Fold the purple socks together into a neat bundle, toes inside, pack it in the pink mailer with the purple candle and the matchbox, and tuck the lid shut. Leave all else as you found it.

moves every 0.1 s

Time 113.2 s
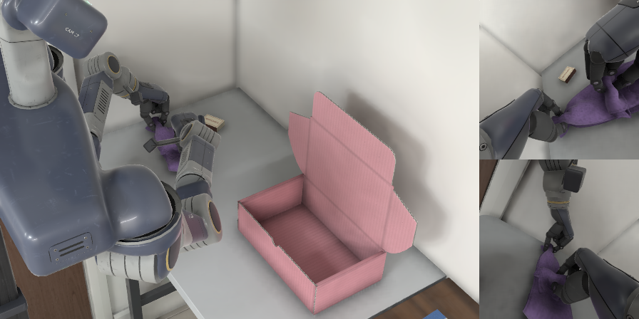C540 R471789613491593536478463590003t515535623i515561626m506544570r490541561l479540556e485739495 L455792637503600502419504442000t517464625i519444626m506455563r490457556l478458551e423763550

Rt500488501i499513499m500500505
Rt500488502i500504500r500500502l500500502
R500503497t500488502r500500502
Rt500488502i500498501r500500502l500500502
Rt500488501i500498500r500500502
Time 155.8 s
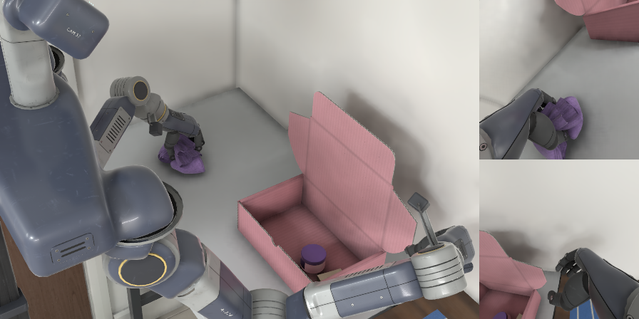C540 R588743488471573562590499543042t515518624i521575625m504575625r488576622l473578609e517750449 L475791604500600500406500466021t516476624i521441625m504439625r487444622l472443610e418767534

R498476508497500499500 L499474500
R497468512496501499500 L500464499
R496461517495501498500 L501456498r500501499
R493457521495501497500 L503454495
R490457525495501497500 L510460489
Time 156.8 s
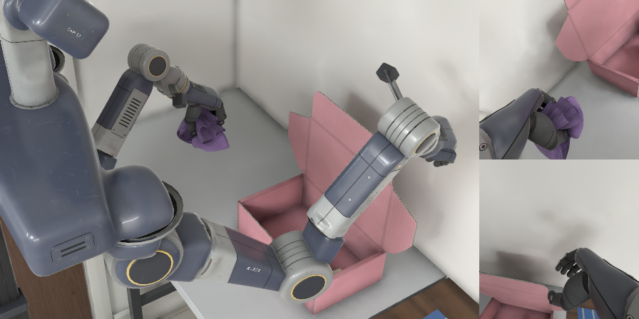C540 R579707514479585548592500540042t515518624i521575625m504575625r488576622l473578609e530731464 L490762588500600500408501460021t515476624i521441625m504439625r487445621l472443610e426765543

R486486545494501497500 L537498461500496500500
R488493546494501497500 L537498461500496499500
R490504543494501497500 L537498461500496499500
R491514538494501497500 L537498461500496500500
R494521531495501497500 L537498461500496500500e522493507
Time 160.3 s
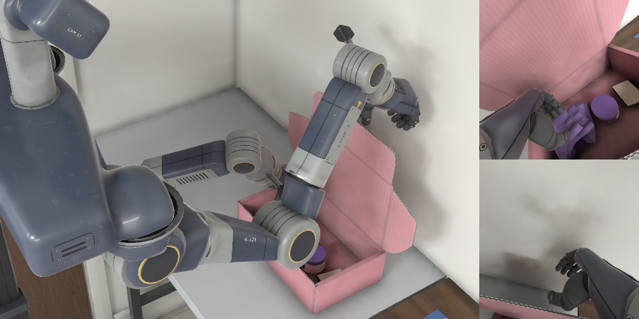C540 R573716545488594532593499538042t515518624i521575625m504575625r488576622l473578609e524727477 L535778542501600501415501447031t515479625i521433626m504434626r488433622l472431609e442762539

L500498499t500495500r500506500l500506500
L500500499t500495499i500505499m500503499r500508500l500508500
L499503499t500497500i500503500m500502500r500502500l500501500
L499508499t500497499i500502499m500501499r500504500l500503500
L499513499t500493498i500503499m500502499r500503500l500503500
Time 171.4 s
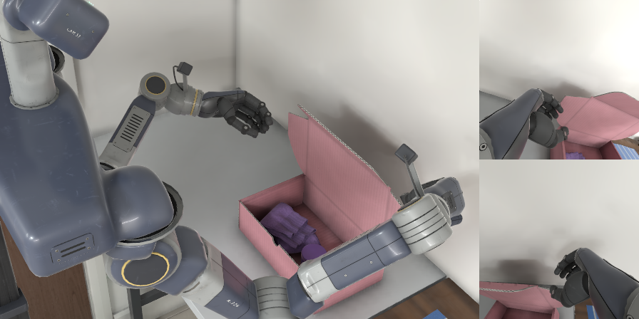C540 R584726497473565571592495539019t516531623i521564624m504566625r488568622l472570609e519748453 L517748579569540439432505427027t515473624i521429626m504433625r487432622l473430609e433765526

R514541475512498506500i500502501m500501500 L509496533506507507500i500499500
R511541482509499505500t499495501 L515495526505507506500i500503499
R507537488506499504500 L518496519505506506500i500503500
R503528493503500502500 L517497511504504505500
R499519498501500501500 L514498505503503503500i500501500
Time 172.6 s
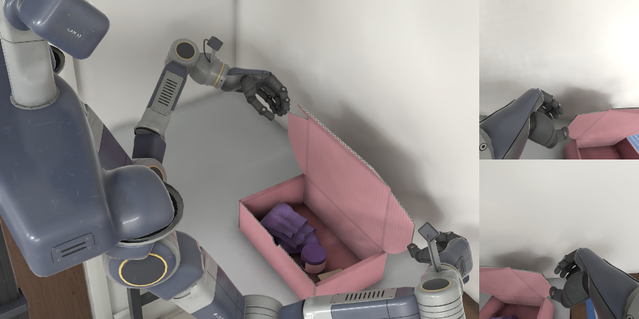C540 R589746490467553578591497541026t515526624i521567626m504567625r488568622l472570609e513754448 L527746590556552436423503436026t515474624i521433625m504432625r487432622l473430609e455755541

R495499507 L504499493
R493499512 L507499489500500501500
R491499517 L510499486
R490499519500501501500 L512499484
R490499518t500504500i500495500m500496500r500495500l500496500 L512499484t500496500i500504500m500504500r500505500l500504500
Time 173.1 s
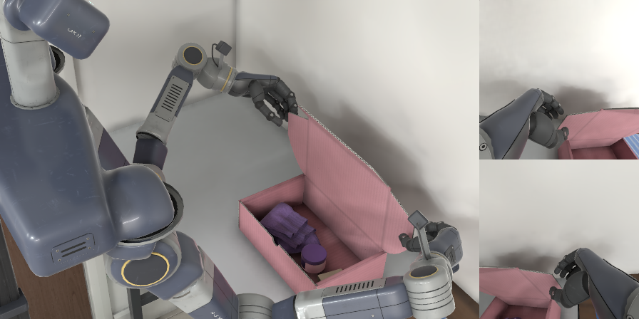C540 R585746497467553578592498540026t515526624i521567626m504567625r488568622l472570609e509755451 L532746584555553436423502436026t515474624i521433625m504432625r487432622l473430609e454756537

R492499514t500505500i500494500l500495500 L509499487500500501500m500505500l500505500
R495499509t500505500i500494500m500495500r500494500l500495500 L505499492t500496500i500505500m500505500r500506500l500505500
R497499504t500504500i500494500m500495500r500494500l500495500 L502499496t500496500i500505500m500505500r500506500l500505500
Rt500504500i500494500m500495500r500494500l500495500 Lt500496500i500505500m500505500r500506500l500505500
Rt500504500i500494500m500495500r500494500l500495500 Lt500496500i500505500m500505500r500506500l500505500
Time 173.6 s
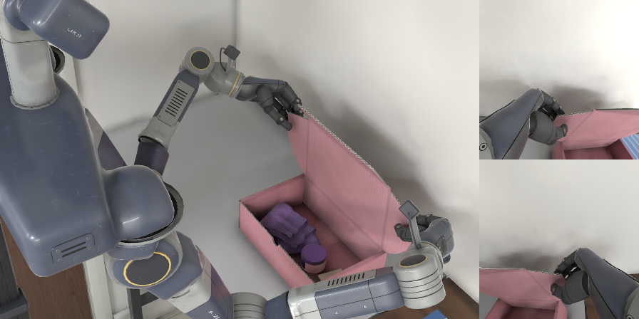C540 R583746502467553578592498540011t515533624i521558626m504560625r488559622l472562609e507756452 L535746580555553436423502436012t515467624i521440625m504440626r487441622l472438609e454756536

Rt500504500i500493500m500495500r500494500l500495500 Lt500496500i500505500m500506500r500506500l500505500
Rt500504500m500495500r500494500l500495500 Lt500496500i500505500m500506500r500506500l500505500
Rt500504500i500496499m500495500l501494500 Lt500496500i500505500m500506500l500506500
Rt500501500i500496499m499500500r500498499l501494500 Lt500499500i500503500m500501500r500502499l500506500
Rt501506498i500495498m500500499r500497499l500494500 Lt500494498i500502499m500501499r501503499
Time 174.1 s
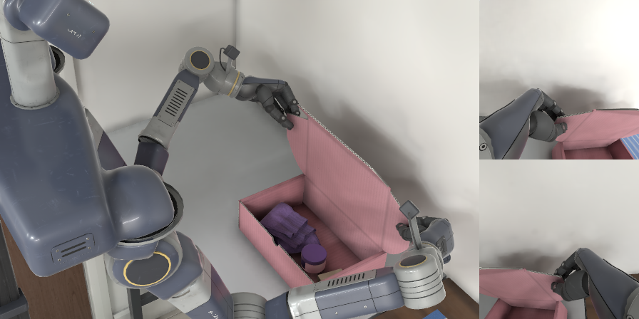C540 R583746502467552578592498540001t515536625i521551626m504553625r487553623l472553609e507756452 L535746580555553436423502436002t515464625i521447626m504447626r487447622l472447610e454756536

R498499499500502500500t501512495i499492497m500499498r500497498 L498500499500498500500t501489496i500504498m500502498
R496499499500505500500t501515495i499491497m501497499 L497500498500495500500t501486495i500505497m500503498r501503499
R494500498500509500500m500498499r501497499 L495500497499491500500r500504498
R492500497500512500500r501497499 L493500496499488499500t501487496i499506498m500504498l500501500
R490500497500515500500 L492500493499484499500
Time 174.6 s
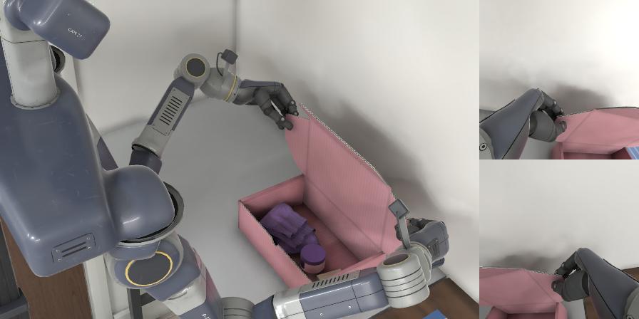C540 R582746501477552582596498528000t515538624i521550626m504553624r487553622l472549609e501760451 L534746579563553443432502427000t515462624i521449624m504447625r487447622l472449609e449759531

R488500497500518500500r501496498 L491501491499482500500i499505498
R486501497500519500500 L491501489500482500500
R484501499501519501500 L491501487499481500500r501505498
R483501501501518501500 L492501485499481500500
R482501503500518501500 L494502484499482500500
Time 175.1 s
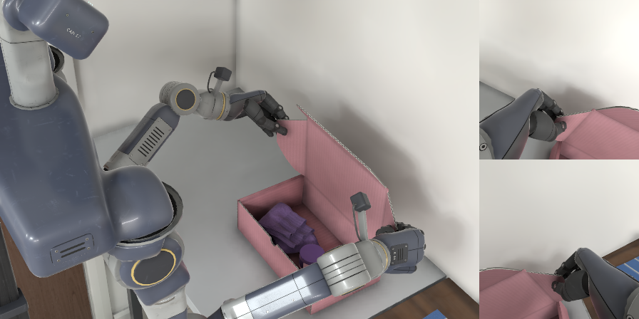C540 R576746499506552585600498494000t515538624i521550626m504553624r488554622l472549609e483766447 L530747574579553468461502408000t515462624i520448624m503447625r487446622l472450609e432765522

R481502505500518501500 L496502482499482500500
R480502508500518500500 L498502481499481500500
R481502510500518500500 L500502480499481500500
R482502512500518501500i499490496m500497499r500498499 L502502479499482500500
R482503514501517500500 L503503479499483500500i500508497
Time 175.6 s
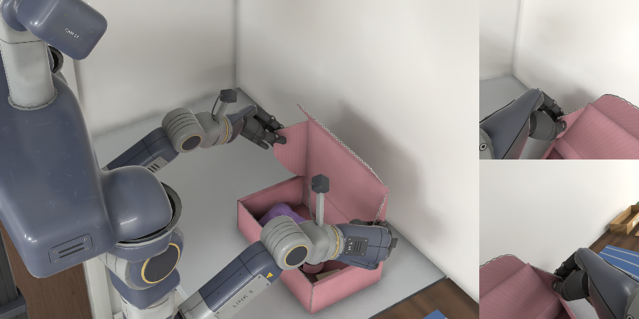C540 R568747501535552578591499460000t516539624i522552626m504552624r488551621l472549609e471767440 L528747566585552496495502400000t516461624i521447625m503448625r487449621l472450609e422767520

R481504514501516499500 L503504479499484499500
R480508510501513499500 L499508479500487498500
R479512505502509497500t500512495i498488495m501500500 L495513479501490497500t499489495i499507497m501503499
R478518500503504496500 L489519482502495496500
R479524495504501495500 L485524484503499495500
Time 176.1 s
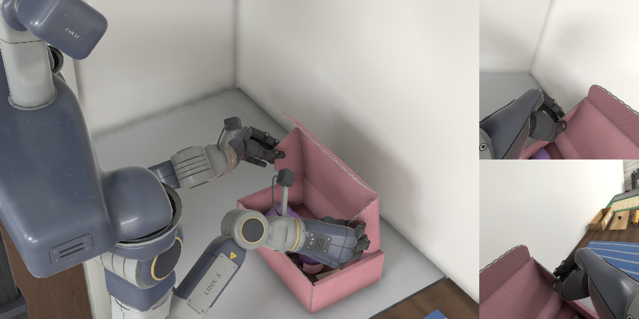C540 R559750503555546570580496440000t517538624i523554627m505552624r488551621l472549609e465767431 L526751557587546517517503402000t517461624i521445625m504448625r488451621l472450609e418767522

R482526493503500495500 L484525488503500495500
R486524494502499496500 L487524492502500496500t498489496
R491520497501498497500t499511496 L492519495502501498500
R495515499501498499500 L495514497501501499500t498489497i500509497
R497509500 L498508498
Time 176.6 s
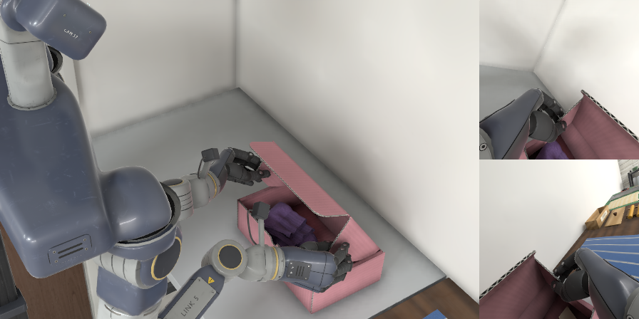C540 R553759499558537572580493440000t517538624i522554626m505552624r488551621l472549609e457764418 L519760554591538519518507402000t516461624i521446625m504448625r488451621l472450609e406767533

hold
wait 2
Rt499506498i499493498
Rt499500500i500499500
Rt500498500i500501500m500502500r500502500l500502500
Rt500497500i500502499m500503500r500503500l500503500
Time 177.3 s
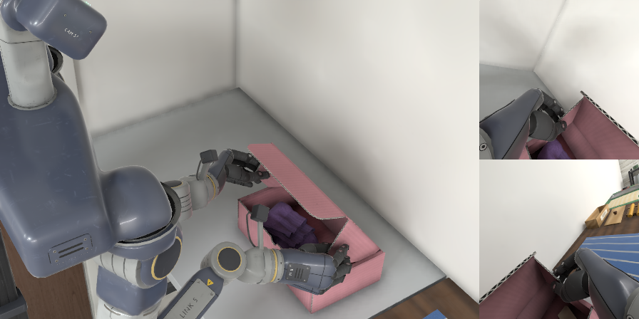C540 R552760499558537573580493440003t516536624i523556627m505553624r488551621l472550609e457763418 L519760554591538519518506402000t516461624i522445625m504448625r488451621l472450609e405767533

Rt500496500i500506500m500505500r500505500l500504500
Rt500497500i500503499r500504500l500504500
Rt500500499
Rt500501500m500501500 Li498511496
hold
Ri499499500
R498500498t499495500i499507499m500506501r500508501l500510500
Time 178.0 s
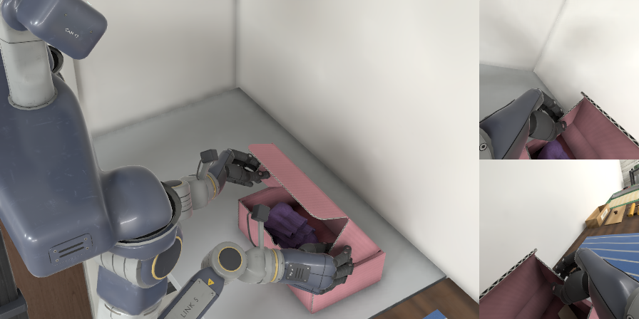C540 R553761499557538573580493440010t516534624i523560626m505558624r488556621l472555609e457763418 L519760554591538519518506402000t515461624i520446625m504448625r488451621l472450609e405767533

R494499494r500509501
R490496486499499499500t499493500i498509498m500509501r500510501l500513500 L500503498
R489492478497498499500t499487501i499512500m499514501r500514500l500516500
R494488472494495500500t500480500i499518500m499517500r500519500l498521500
R500484468490492500500t500475500i500522500m500520500r500524500l500520499
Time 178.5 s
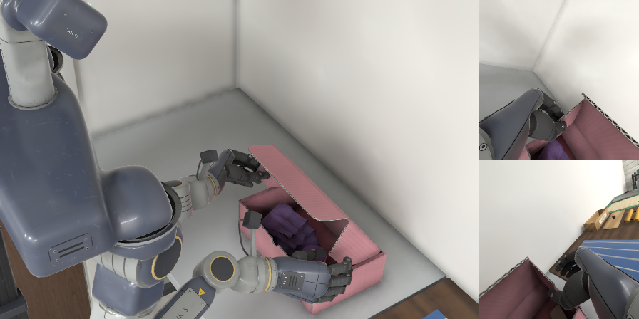C540 R549758491554542573582490444043t515519625i521577625m504575626r488576622l471578610e451759410 L519760554591538519518506402000t515461624i520446625m504448625r488451621l472450609e405767533

R506479471487489500500t500479500i500519500m500520500r500520500l501515497e499491482
R512476481485487500500i500511500m500515500r500513499l502508498e515499490
R515474491484486499500l501505498e527509504
R515473501484486499500e533519526
R512473508484486500500l500502499e532525556
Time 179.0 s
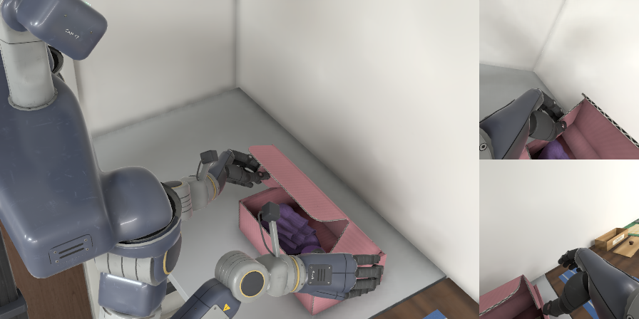C540 R554746482538561570593478470083t515498625i521596625m504596625r488597621l473593608e460761410 L519760554591538519518507402000t515461624i520446625m504448625r488451621l472450609e405767533

R509479509487489500500e522521572
R505487507490492500500
R504490505491493500500
R503490505492493500500e509493585
R504488507492493500500e517487570
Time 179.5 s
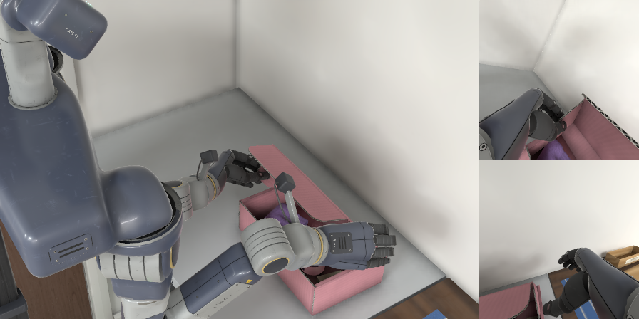C540 R557738486525574562596475490083t515498625i521596625m504596625r488597621l473594607e467766453 L519760554591538519518506402000t515461624i520447625m504448625r488451621l472450609e405767533

R503483514488490499500e530479564
R502478522484486499500
R496479531482484499500
R489482537481484499500
R482486542482485500500
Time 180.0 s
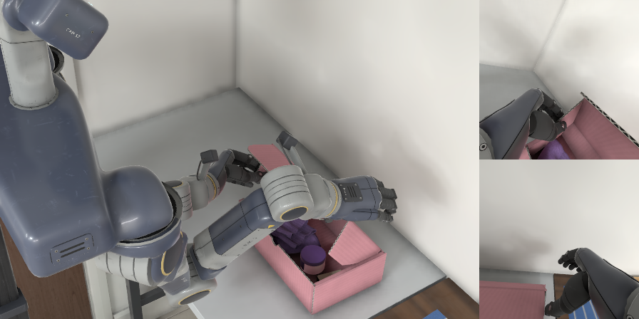C540 R556729499513590543595476522083t509498624i521596625m504596625r488597621l473595607e484753480 L519760554591538519518506402000t515461624i520446625m504448625r488451621l472450609e405767533

R478490547484485500500t506500500 Li500509497m500502499
R475494550485486500500t511500501
R474498551486487500500t516502502 Lt496490496
R473502551487489500500t520505503e487490513 Lt495492496m500500501
R471506549489490500500t523509503e485493511 Lt493494497i500519494m500502499
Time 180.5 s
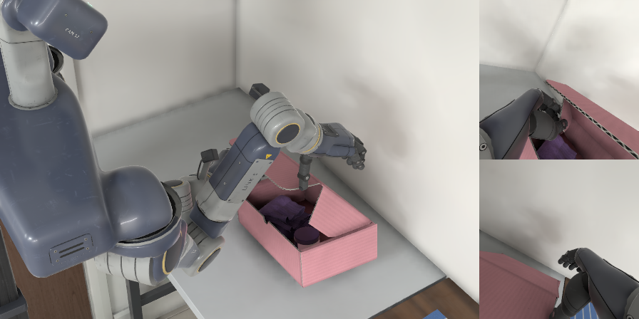C540 R544726522504599515585488552091t499490621i521596625m504596625r488597621l472595607e484745490 L518761556590538521520506402003t519459623i520432629m504450625r488451621l472450609e405767533

R471508546492492500500t528512504e490498505
R475510541494494500500t531515504e496502499 Lt496489496l500501500
R483507526496497500500t513508500e500501498 Lm500502499l500497500
R488504515498498500500t501503500e502501499
R494502507499499500500t499500500
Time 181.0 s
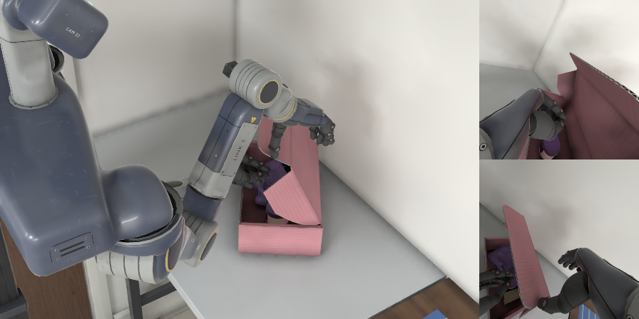C540 R533729539503600503578496562079t527502624i521596625m504596625r488597621l472595607e483743492 L519761554590538519518506402000t515455622i521447625m504450624r488451621l472448609e405767533

Rt498499501
Rt496498501
R499500499500500500500t494498500 Lt501493498
Rt493498500 Lt500502501i500502500m500499501r500499501
Rt493498499 Lt500503501
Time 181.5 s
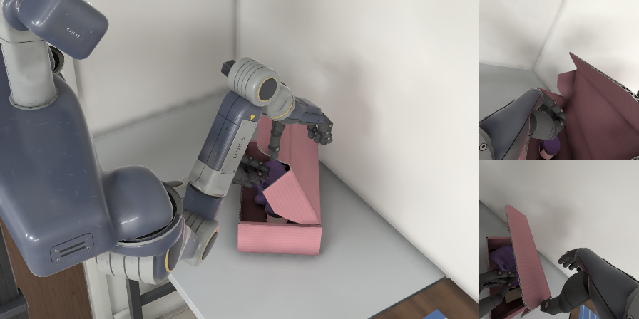C540 R533729540503600502578497563082t520499625i521596625m504596625r488597621l472595607e483743492 L519761554590538519518506402000t515456623i521447626m504450624r488451621l472447609e405767533

R500500498 Lt500502500
Lm500501500
Rt499499500
Lt500499500i499503499
hold
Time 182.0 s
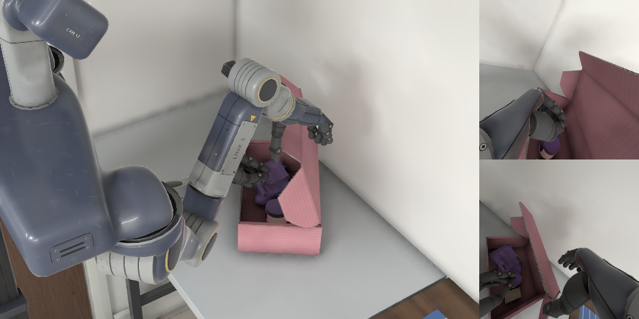C540 R533730539503600502578497563084t515498624i521596625m504596625r488597621l472595607e483743492 L519761554590539519518506402000t515459623i521448626m504450625r488450621l472447609e405767533

hold
hold
hold
R499497494t500503500i500497500m500498500r500496500l500497501 L499499501500501500500
R498494487t500505500i500494500m500495500r500494500l500496502 L498498504500502500500t500501500i500499499m500497500r500496500l500497500
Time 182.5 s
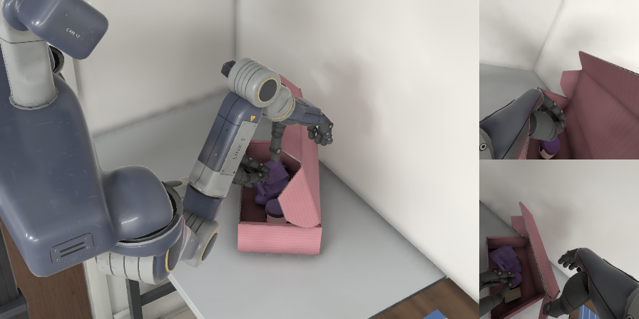C540 R533729539503600502578497563082t515498624i521595625m504596625r488596621l473594607e483744492 L519761554590539518517506402000t515459623i521448626m504450625r488450621l472447609e405767534

R497492479502502500500t500505500r500494500 L496497508500503500500t500509501i501491500m500488501r499489501l500492500
R497492473504503500500t500508500i500492500m500492500r500492500l500496501 L495497512500504500500t500515501i500490499m500484500r500485501l500484500
R496493467506506500500t500512500i500487500m500488500r500487500l500488501 L495497516500505501500t500514501i500486500m500487500r500490499l500487500
R495496465508508500500t500512500i500487500m500488500r500487500l500488500 L494496518500505501500m500492500r500491499
R494500466510510500500t500511500i500488500m500488500r500488500l500490499 L493496518500506501500m500496500l501496500
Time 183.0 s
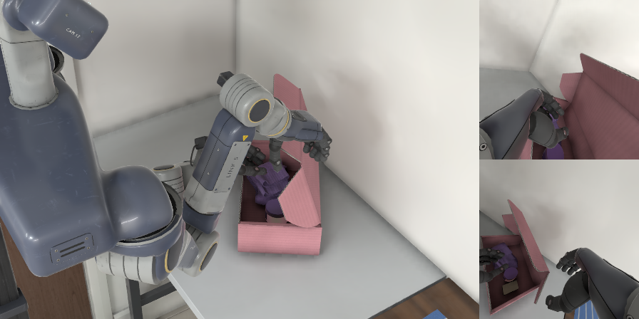C540 R531726524503599511583491555053t515512624i521579625m504581625r488580621l473580610e483747488 L517759562591540511509506401025t515474625i521434625m504434625r487435621l472431609e399765537

R493503467511512500500t500510500i500489500m500488500r500489500l500491499 L493496518500506501500
R492506471511513500500t500509500i500495500m500495500r500495500l500495500 L494496519500506501500l500499500
R492508475512513500500t500503500i500496500m500495500r500496500l500496500 L494495519500506500500
R492509481512512500500t500504500m500497500 L494496519500506501500e490496507
R492510486512512500500t500502500m500498500 L495496518500506501500
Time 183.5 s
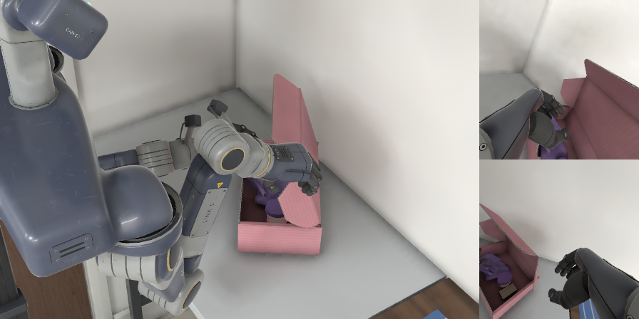C540 R528729511509594532593481531032t515522625i521569625m504570625r488569621l473571609e475758475 L514758572591541500497506400028t515475625i521432625m504432625r487431621l472429609e392763540

R491511491512513500500t500508498i500496499m500498499 L497496518500506501500
R490512494512513500500t500503500i500499500m500499500 L498497519500506501500
R490513495512513500500t499500500i500501500 L500498519500506501500e499497513
R490513495512512500500t500497501 L502498519500506500500e499495519
R490513495512512500500 L503498519500506500500
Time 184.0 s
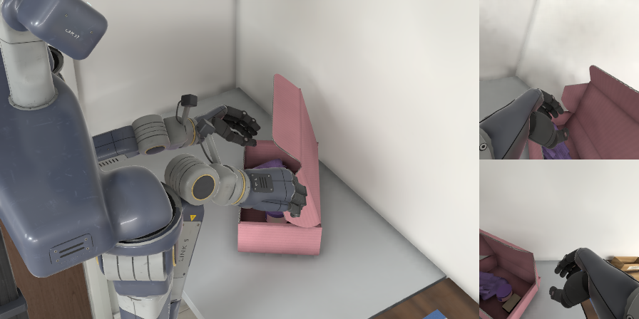C540 R523735508519585549597476503027t515526624i521568625m504568625r488569621l473571609e468767449 L514756582590543489485505401028t515475625i521432625m504432625r487431621l472429609e391761547

R490513496513513500500t500499500 L503498519500506501500
R490513496513513500500 L503498519500507501500
R490513496513512500500 L503498519500507501500
R492514498513513500500 L503498520500506501500
R493514501513513500500 L504498519500506501500
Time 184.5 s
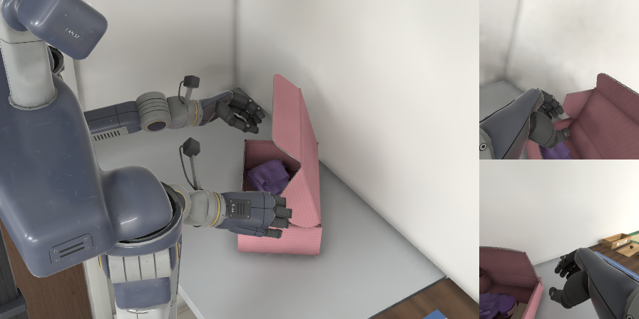C540 R519742507533572561594478475029t515525624i521569625m504568625r488569621l473571609e471767426 L516756593587544478473505404028t515475625i521432625m504432625r487431621l472429609e389751566

R496514504513512500500 L504498519499506501500
R499514508513512500500 L504498519499506500500
R501515511512513500500 L505499518500506500500
R502514513512513500500 L506499517500506501500
R502513512511511500500 L507499514500505501500e508469526
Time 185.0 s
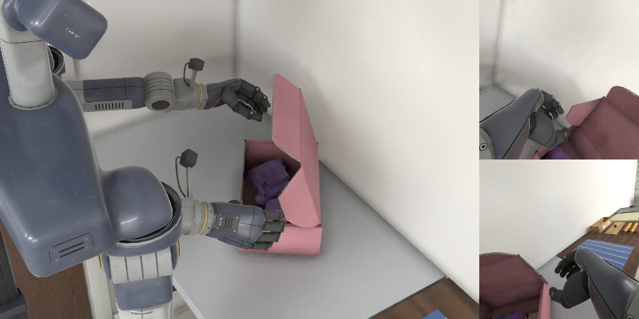C540 R519750513549556567585486449029t515525624i521569625m504568625r488569621l473571609e472767426 L519755603583545467462503408028t515475625i521432625m504432625r487431621l472429609e389733585

R502511510510509500500 L508499512500504501500e509476519
R502508506507507500500 L506499507500503501500e508484513
R501505503504504500500 L504498504
R500502501502502501500
hold
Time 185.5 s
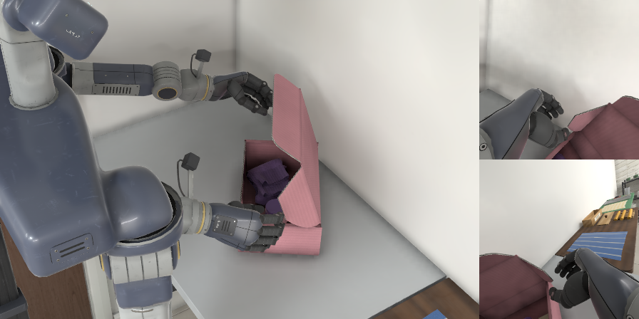C540 R520753517556549567579493439029t515525624i521569625m504568625r488569621l473571609e471768430 L522755608581546463457503410028t515475625i521432625m504432625r487431621l472429609e392725591

hold
hold
hold
R500500498
R501500498 L500499498
hold
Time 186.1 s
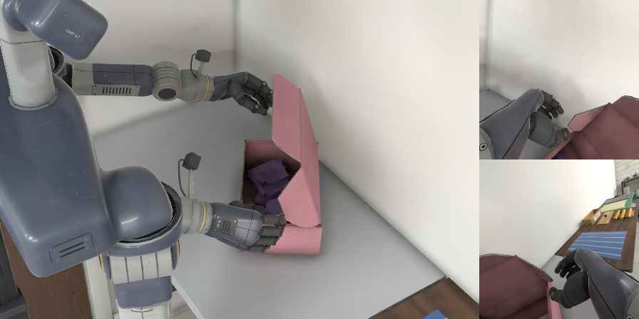C540 R520754516556549567579493439029t515525624i521569625m504568625r488569621l473571609e471767430 L522755607581546463458503410028t515475625i521432625m504432625r487431621l472429609e392726591

L500499498
hold
hold
L494499500
L488499501501501500500
L480499500e483491497
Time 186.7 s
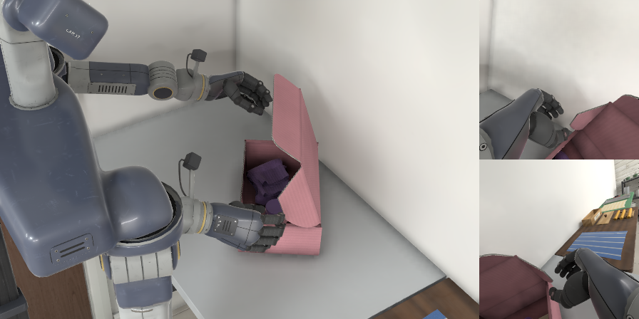C540 R521754516556549567579493439029t515525624i521569625m504568625r488569621l473571609e471767430 L518755608580546463457503410028t515475625i521432625m504432625r487431621l472429609e390724591

L473499496502502501500t500504500i500496500m500496500r500496500l500495500e477492493
L469499487503504501500t500512500i500487500m500487500r500488500l500487500e472492489
L468499479504505502500t500520500i500480501m500482501r501485501l500483500e470494486
L470499470506506503500t500518500i500483500m500483500r501484500l501486499e470498482
L472499463507508504500i500490500r500489500e472503478
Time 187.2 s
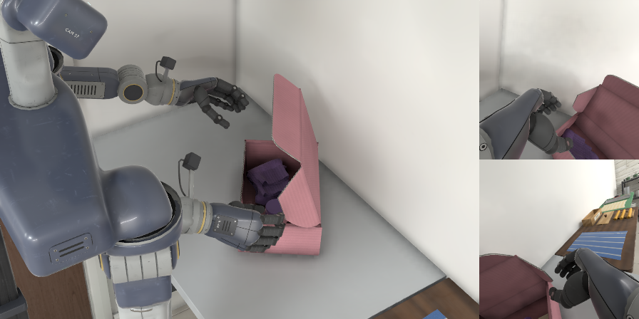C540 R520754516556549567579493439029t515525624i521569625m504568625r488569621l473571609e471767430 L502755598576552461449509414068t515495625i521411626m504412626r488413622l473410609e375722584

R500499498 L473498459507509504500l500496499e473507473
L474499458507509504500e475509470
L474499459507509504500r500499500e476509467
L474499460507509504500e478509465
L477499463506508503500e481508465
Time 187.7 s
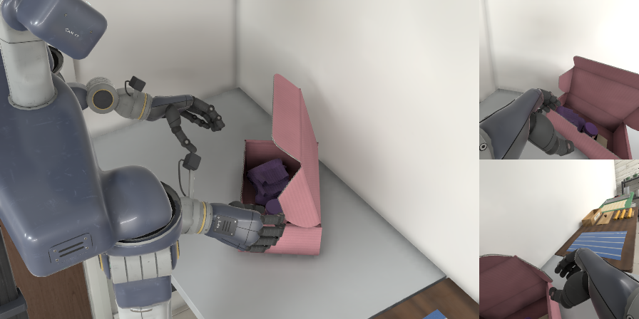C540 R520754516556549567579493439029t515525624i521569625m504568625r488569621l473571609e471767430 L487755577565562457436515425073t515498625i521409626m504410625r487409622l472409609e361728565

L481499469505507503500e486507469
L486499477504505502500e490504477
L491499485502503501500e494502485
L496500492501502501500e498501493
L499500497e500500499
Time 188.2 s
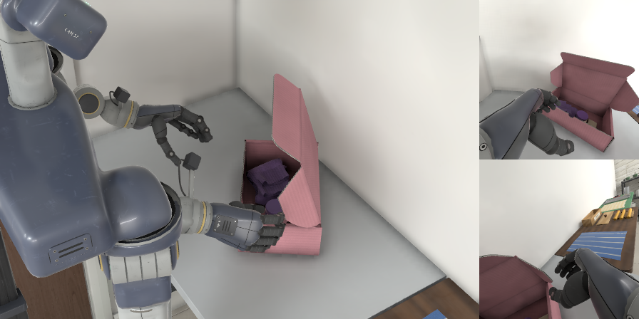C540 R520753516556549567579493439029t515525624i521569625m504568625r488569621l473571609e471767430 L481755568561566456431517430073t515498625i521409626m504410625r487409622l472409609e356731554

Le500499501
hold
hold
hold
Le502508494
Le507522481
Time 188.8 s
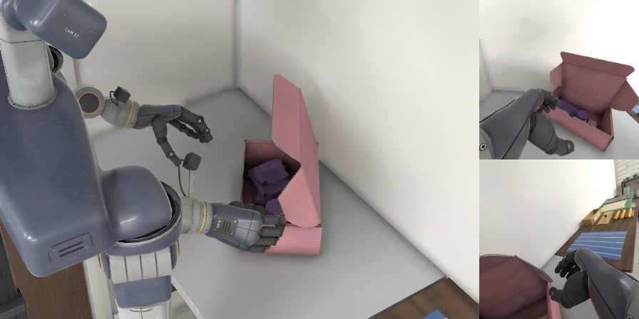C540 R520754516556549567579493439029t515525624i521569625m504568625r488569621l473571609e471767430 L481755568561566456431517430073t515498625i521409626m504410625r487409622l472409609e356732553

Le512531472
Le516532470
Le520531470
Le523529470
Le525527472
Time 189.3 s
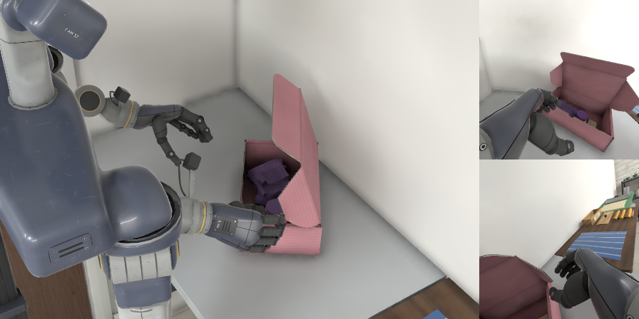C540 R520753516556549567579493439029t515525624i521569625m504568625r488569621l473571609e471767430 L481755568561566456431517430073t515498625i521409626m504410625r487409622l472409609e365748537

Le527524474
L499500499e529522475
Le530519476
Le529516480
L500499499
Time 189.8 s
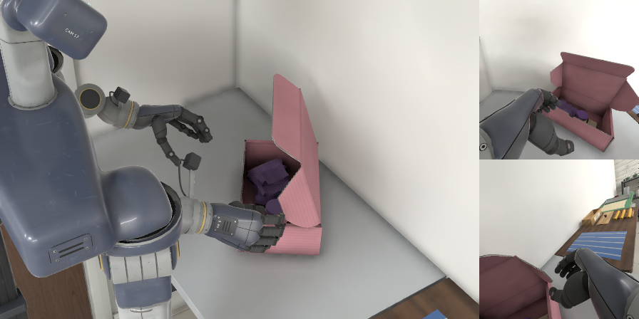C540 R520754516556549567579493439029t515525624i521569625m504568625r488569621l473571609e471767430 L481755568561566456431517430073t515498625i521409626m504410625r487409622l472409609e381759523

hold
hold
L502499501502502501500
L506500502504504502500
L512501503507507503500
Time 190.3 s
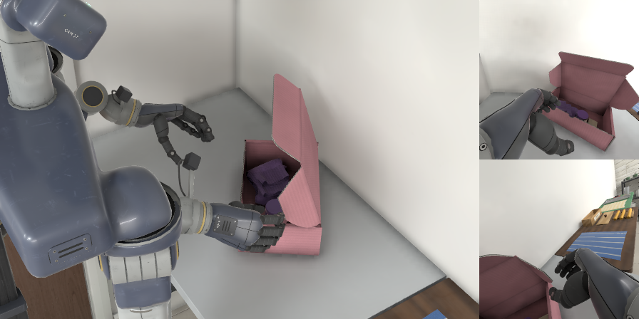C540 R520753516556549567579493439029t515525624i521569625m504568625r488569621l473571609e471767430 L482755569559568456429518432073t515498625i521409626m504410625r487409622l472409609e385762525

L516501505509510504500
L514500504508509504500e564516499
R500500499 L510503501506507504500e571509485
L508502501506506503500e579501481
L508500501505506503500e568495488
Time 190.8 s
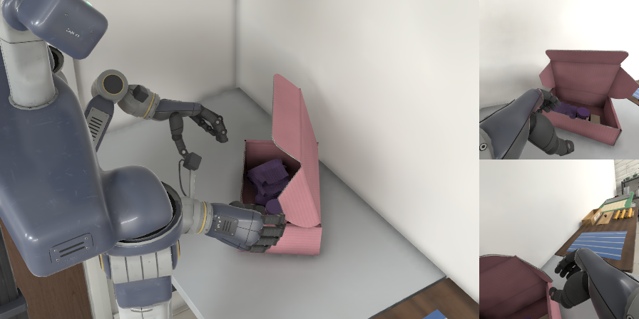C540 R521754516556549567579493439029t515525624i521569625m504568625r488569621l473571609e471767430 L489757571547577458418521447073t515498625i521409626m504410625r487409622l472409609e419767521

L511500502507507504500e553492499
L515501505510510505500
L519501506511513505500
L520501506512513506500
L520501505512513506500
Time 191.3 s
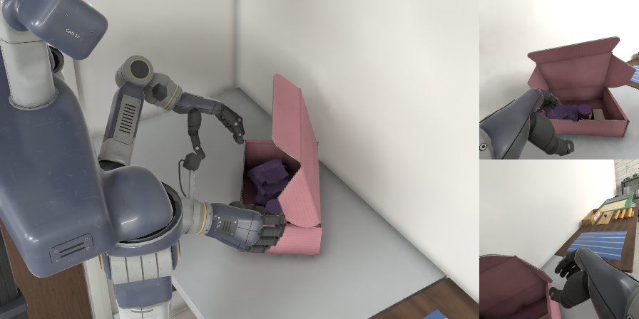C540 R521754516556549567579493439029t515525624i521569625m504568625r488569621l473571609e471767430 L497758574532588464408521468073t515498625i521409626m504410625r487409622l472409609e443762525

L519501505512513506500
L520502504512513505500
L521504503511513505500
L523506501511513506500
L525508500512513506500
